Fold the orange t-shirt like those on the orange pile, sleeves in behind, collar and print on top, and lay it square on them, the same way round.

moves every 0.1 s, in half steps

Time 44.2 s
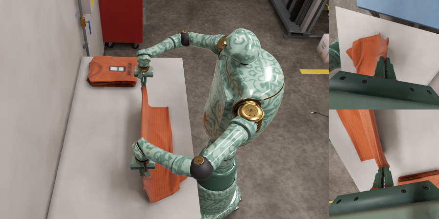C548 R485836600500600500400500496004e545774639 L489834445500600500400500496005e547756408

Re496522509 L500498500e502520490
Re496522509 Le502522490
Re496522509 Le502522492
Re494522509 Le502522492
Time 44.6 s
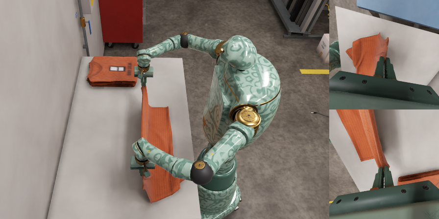C548 R485836600500600500400500496004e544779641 L489834445500600500400500496005e547761406

Re494522509 L500498500e500522492
Re494524509 Le500524492
Re494526509 L500498498e500524492
R502498500e494526507 L500498498e500524492
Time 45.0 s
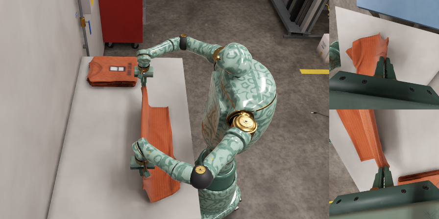C548 R485836600500600500400500496004e543784642 L489834445500600500400500496005e547766404

Re494522507 Le499524494
Re492520507 Le499522494
Re492524507 L500500500e499524494
Re492524507 Le497524495
